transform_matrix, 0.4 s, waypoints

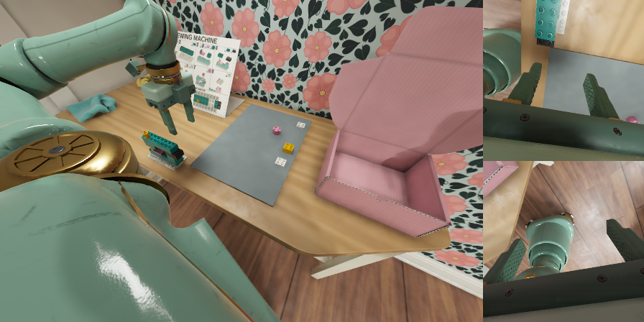R 456 -227 230, 0 0 -100, 0 -100 0, 110. L 281 451 155, -1 0 -100, 96 30 -1, 58. Base. Head 49 49. Camera 159 59 424, 43 50 -75, 75 -66 0
right matrix: 1.000 0.000 0.000 0.456 0.000 -1.000 -0.001 -0.227 0.000 0.001 -1.000 0.230; gripper: 0.110
left matrix: -0.296 0.955 -0.007 0.281 0.955 0.296 0.003 0.451 0.005 -0.006 -1.000 0.155; gripper: 0.058
base: 0.000 0.000 0.000
head: 0.851 0.851

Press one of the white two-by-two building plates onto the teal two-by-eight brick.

right matrix: 1.000 0.000 -0.001 0.457 0.000 -1.000 0.000 -0.227 -0.001 0.000 -1.000 0.229
left matrix: -0.277 0.961 -0.011 0.321 0.961 0.277 -0.006 0.402 -0.002 -0.012 -1.000 0.153
